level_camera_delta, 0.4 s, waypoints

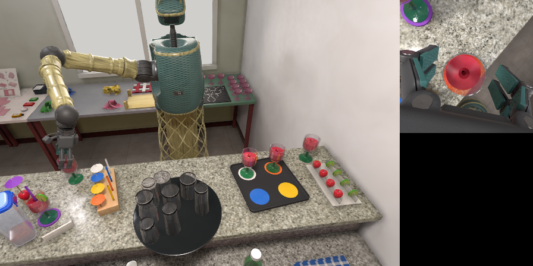R -642 715 741, -33 92 -20, -52 -1 85, 97. Base. Camera 1954, -2 61 79, 100 2 0

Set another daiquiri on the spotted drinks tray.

R500525500500500500500
